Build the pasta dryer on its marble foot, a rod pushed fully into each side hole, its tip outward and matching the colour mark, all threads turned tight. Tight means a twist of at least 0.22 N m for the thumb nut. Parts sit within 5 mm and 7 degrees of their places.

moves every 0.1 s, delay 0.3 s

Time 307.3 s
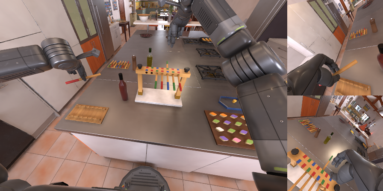C545 R537543393500600499500501600020t515529624i524564625m507565626r490540566l479539560e571532308 L422570355490598517549520415007t515465624i523443625m507442625r490457556l478458551e376533276 E504545

hold
hold
hold
B500500498
B500501492
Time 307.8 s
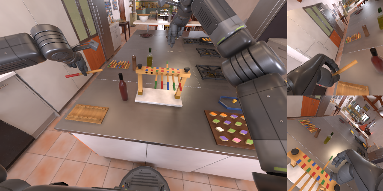C545 R537543393500600499500501600020t515529624i524564625m507565626r490540566l479539560e571532308 L425565355491598517542519411007t515465624i523443625m507442625r490457556l478458551e377530276 E504545

B499503483
B499505474
B498506465
B498507456
B498509449
B498510443
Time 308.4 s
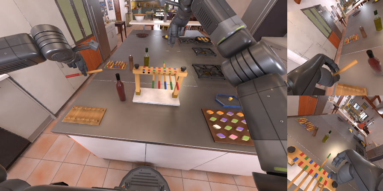C545 R537543393500600499500501600020t515529624i524564625m507565626r490540566l479539560e570532308 L424565355491598518542520411007t515465624i523443625m507442625r490457556l478458551e376530276 E504545

B497511436
B497512431
B497513427
L501498498 B497513423
B497513419
